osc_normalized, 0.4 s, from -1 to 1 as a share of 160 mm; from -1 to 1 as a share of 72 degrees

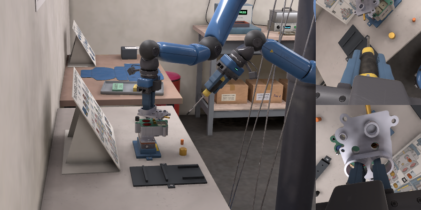R 571 -94 176, 0 0 -100, 82 57 0, 19. L 400 71 281, 58 -27 -77, -81 -28 -52, 29. Base. Camera 1352 1521 746, -43 -85 -30, -89 45 2

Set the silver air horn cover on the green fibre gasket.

[0.000, -0.050, -0.010, -0.005, 0.001, 0.375, 0.99, 0.000, 0.000, 0.000, 0.000, 0.000, 0.000, 1.00, 0.000, 0.000, 0.000]
